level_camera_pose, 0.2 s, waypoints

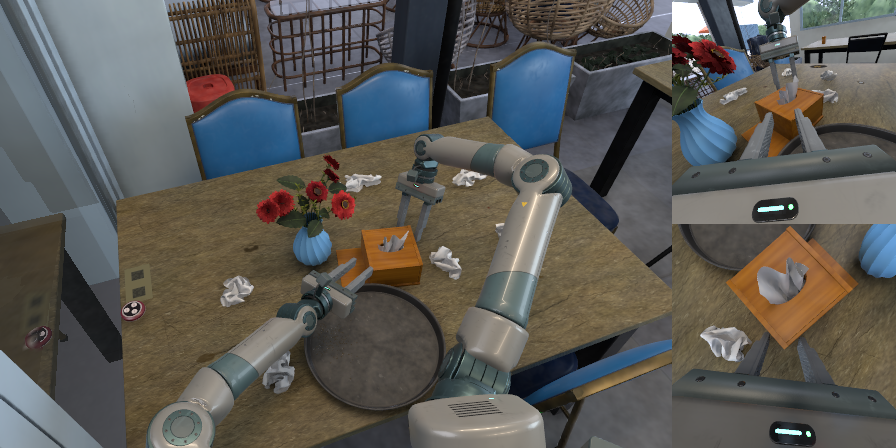R 202 992 926, -17 92 -35, -74 11 66, 52. L 54 937 751, 57 28 78, 81 0 -59, 40. Camera 1055, -1 72 70, 100 1 0
R550748481483592465426511566052 L513734438557528578581500441040

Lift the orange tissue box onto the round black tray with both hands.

R550748482482592465426511567052
